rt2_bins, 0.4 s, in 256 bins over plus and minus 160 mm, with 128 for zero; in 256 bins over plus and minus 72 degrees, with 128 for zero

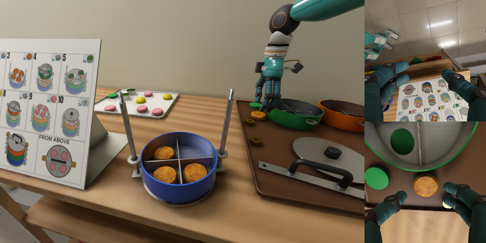R 457 -520 62, -1 -1 -100, -81 59 0, 57, tips 0 -38 145, 12 36 147, -12 36 146. L 421 361 350, 0 -1 -100, 85 52 0, 51, tips 0 35 146, 12 -34 147, -12 -34 146. Base. Head -30 30. Camera 186 -45 261, 75 -43 -50, -50 -87 0

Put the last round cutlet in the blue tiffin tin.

0 128 129 103 128 128 132 138 128 128 128 128 128 128 128 128 128 128 128 128 128 128 128 150 128 128 128 128 128 128 128 128 128 128 128 128 128 128
